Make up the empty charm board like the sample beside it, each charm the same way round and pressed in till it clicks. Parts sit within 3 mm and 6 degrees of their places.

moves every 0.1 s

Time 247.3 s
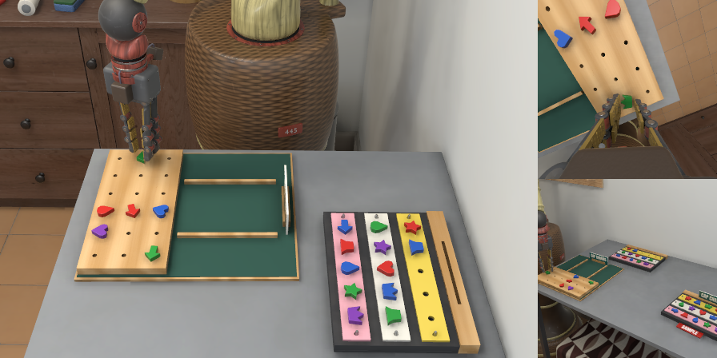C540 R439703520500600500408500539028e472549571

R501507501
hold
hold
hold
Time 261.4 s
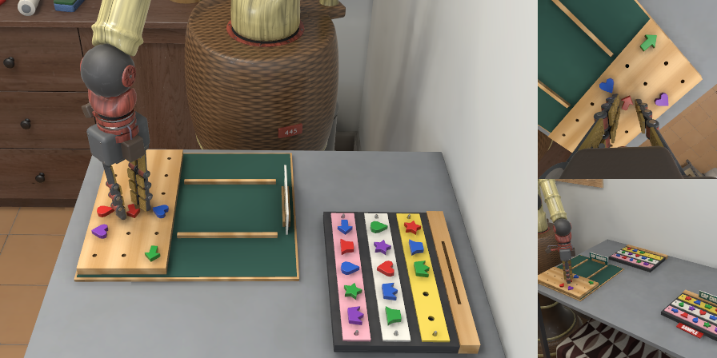C540 R439705480500600500431500427031e470562548

hold
hold
hold
hold
R500499501
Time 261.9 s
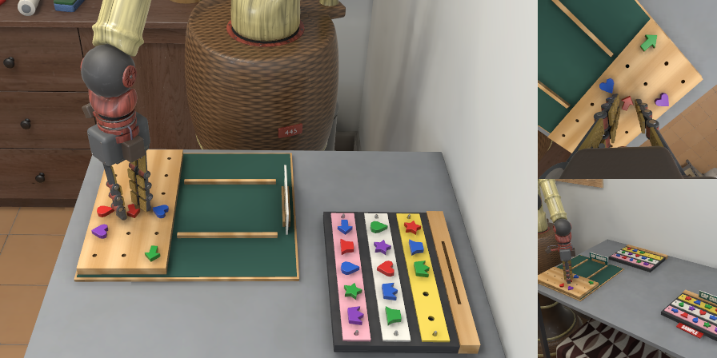C540 R439705480500600500431500427031e470562548

hold
R500499502
hold
hold
hold
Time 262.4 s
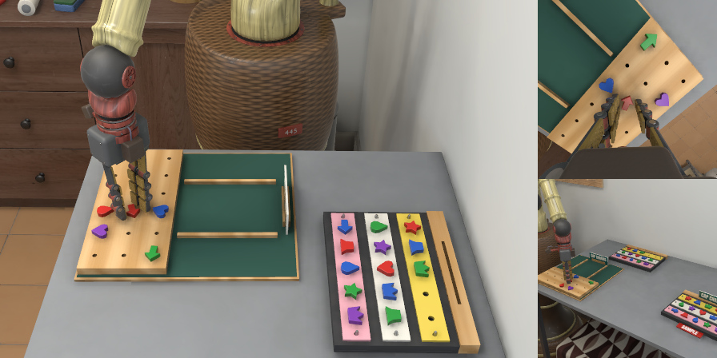C540 R439705480500600500431500427031e470563548

R500498501500500500483
hold
hold
hold
hold
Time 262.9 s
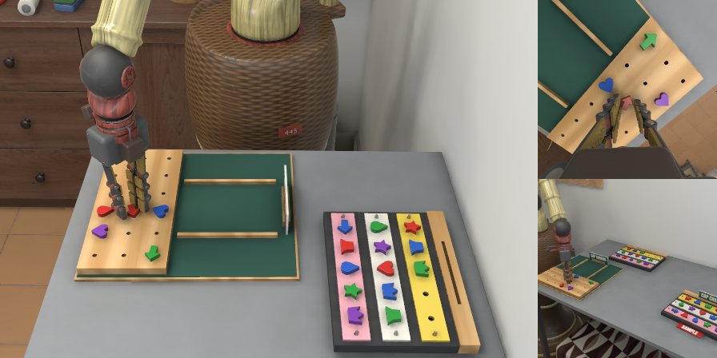C540 R439705480500600500431500427027e469563547

hold
hold
hold
hold
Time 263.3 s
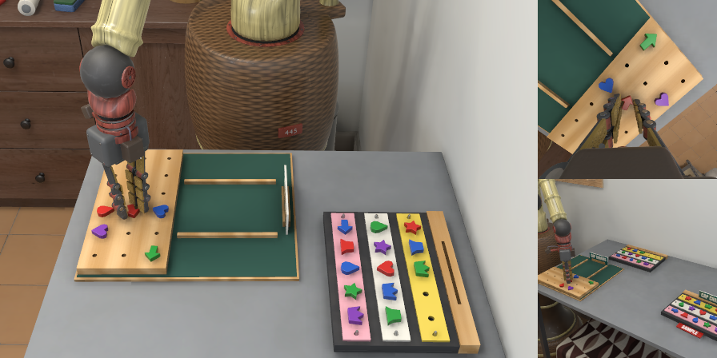C540 R439705480500600500431500427024e469563547

hold
R501497501
R501495501
R501489501
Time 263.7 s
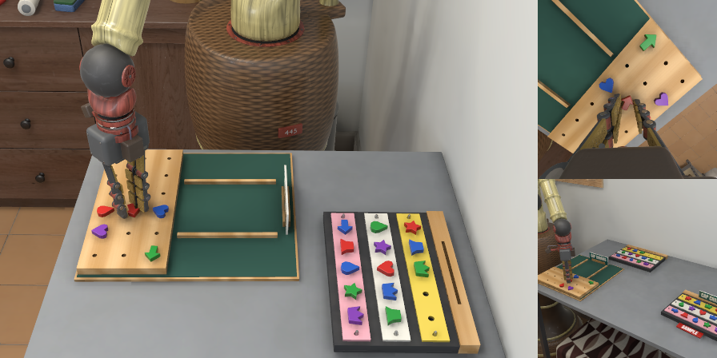C540 R439705480500600500431500427024e470562548

R502479501
R510472497499501500500
R526470492500503500500
R540477486500504500500
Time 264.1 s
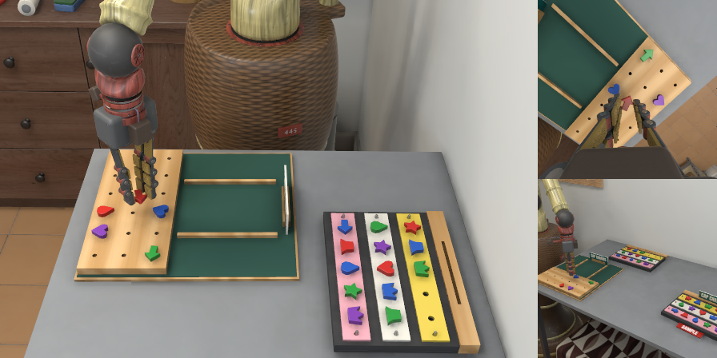C540 R446694477500600500429499429024e474557551

R549488482500505500500
R552497481500505499500
R553499481500504499500
R552498481500504499500
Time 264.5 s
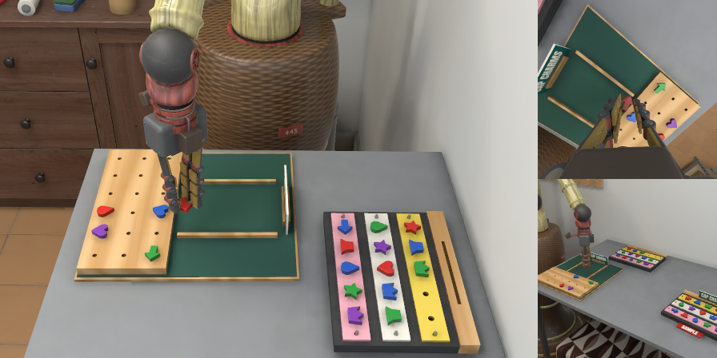C540 R468693469499600500425500434024e484557548

R552498481499504499500
R553498482499504499500
R553499482499504500500
R553498481500505500500
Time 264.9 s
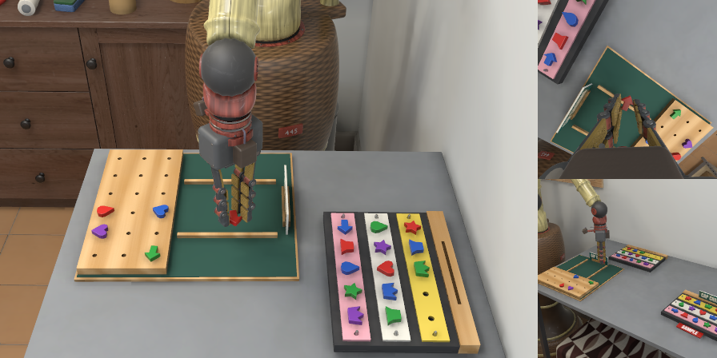C540 R490692461499600500421499439024e494559544

R552499481500505499500
R552498481499504499500
R552498481499504499500
R553498482499504499500
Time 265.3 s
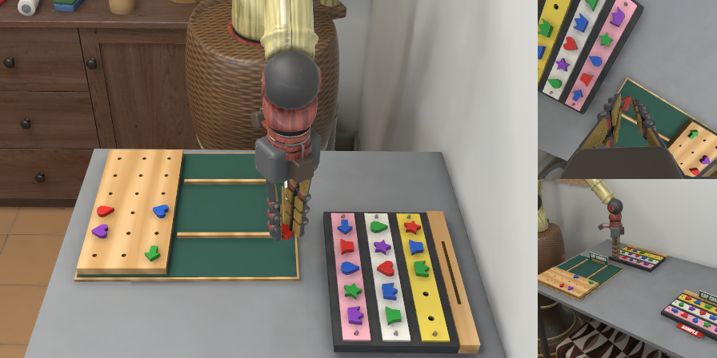C540 R511692452499600500417500444024e504562538

R553499482500504499500
R553498481500504500500
R552498481499505500500
R552499481499505499500
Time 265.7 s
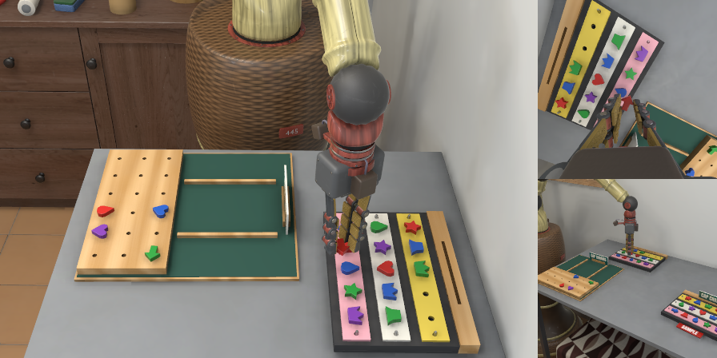C540 R534692444499600500414499450024e515568533

R552498481499504499500
R552499481500504499500
R552498481499504499500
R547503483499504499500
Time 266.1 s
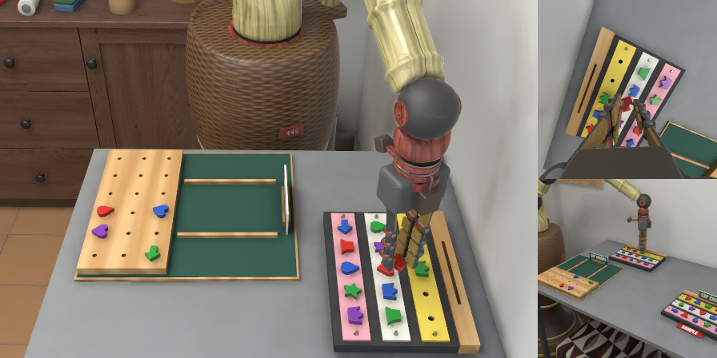C540 R556693436500600500411500455024e526577527

R538509486499504500500
R525515491
R512517496499501499500
R502513500
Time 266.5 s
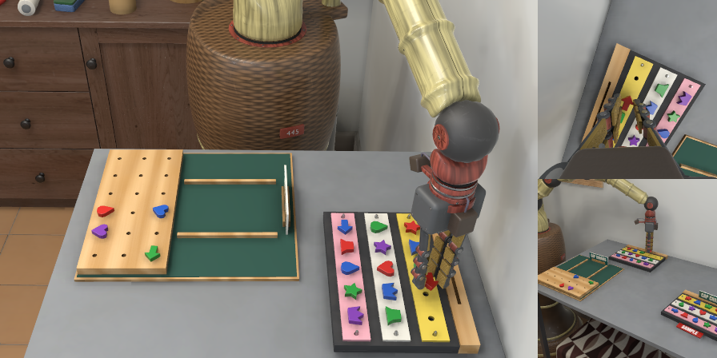C540 R566699432499600500409499458024e532586523

hold
R498499501
hold
hold
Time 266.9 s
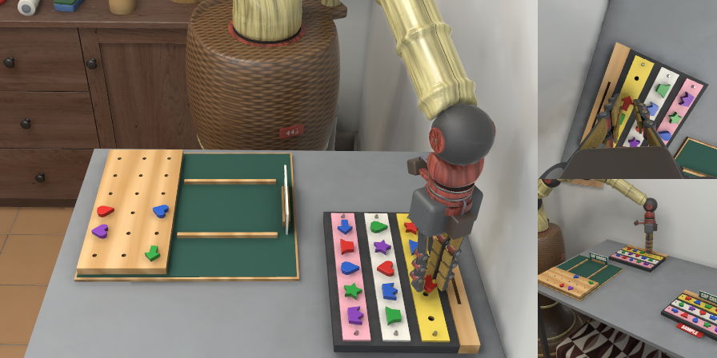C540 R566700432500600499409500458024e532587522

hold
R498498501
R497497501
hold
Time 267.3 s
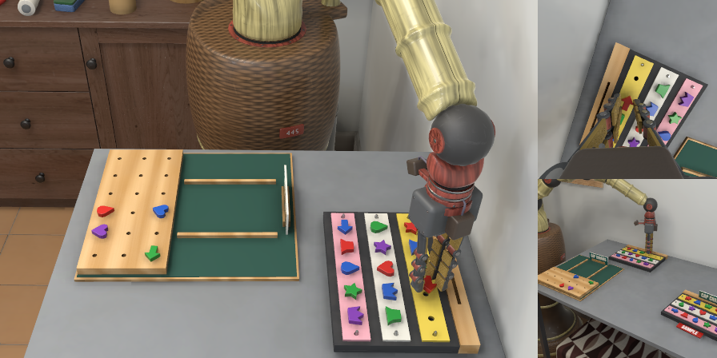C540 R565700432500600500409500458024e532587522

hold
hold
R499501501
R499504501500499500500
R499505501
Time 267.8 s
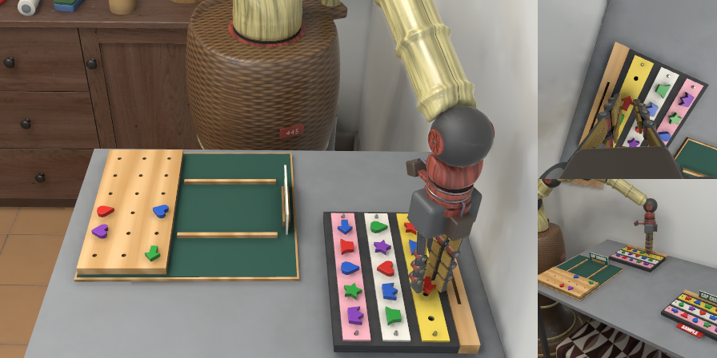C540 R565701432500600500409500458024e532587522

R499504501
R499504501
R499504501
R499502501
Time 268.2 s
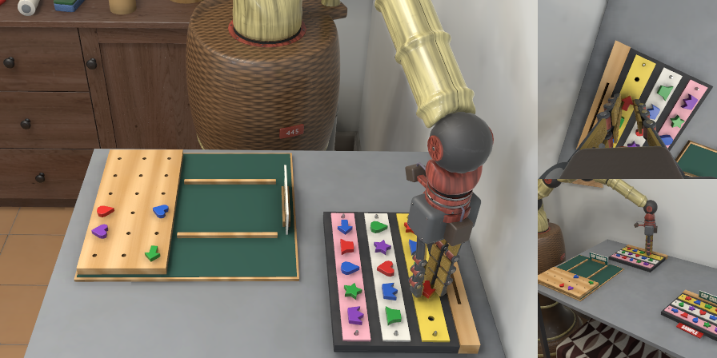C540 R565704432500600500410500457024e533589522

hold
hold
R498502502
R498505502
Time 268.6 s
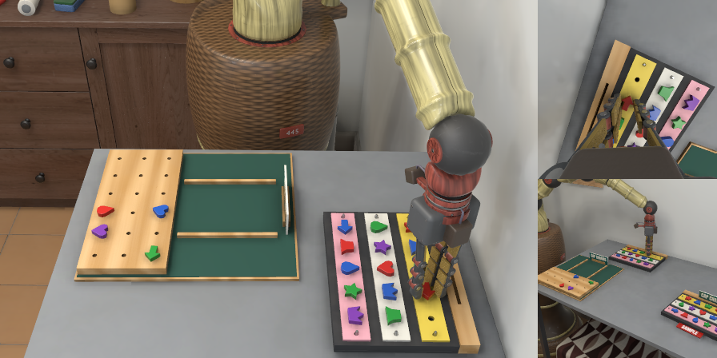C540 R565704432500600499410500457024e533589521

R498509503
R498513503
R497516504
R497517504
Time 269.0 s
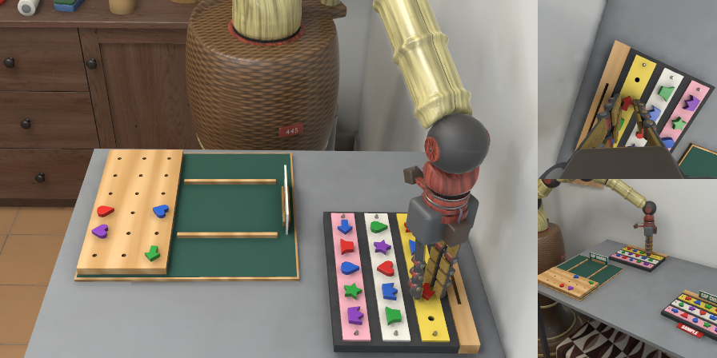C540 R565705432501600498410500457024e533589521

R498514503
R498509503
R498504502
R498499502
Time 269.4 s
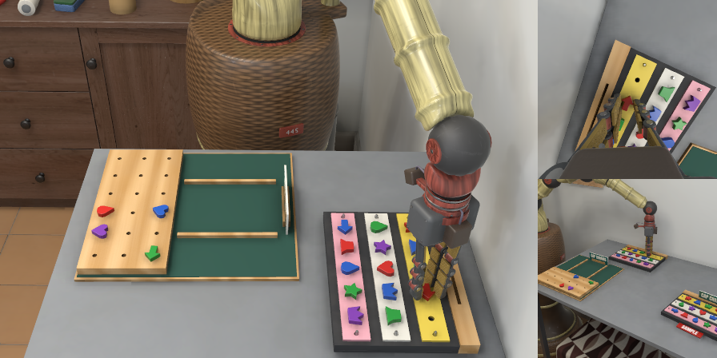C540 R566705432500600499410500457024e533590521

R498498502
hold
hold
R498498502500500500511
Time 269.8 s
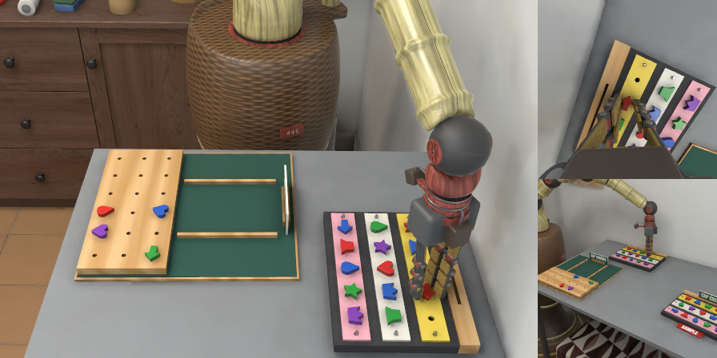C540 R566705432500600499410500457024e533589521

hold
hold
hold
hold
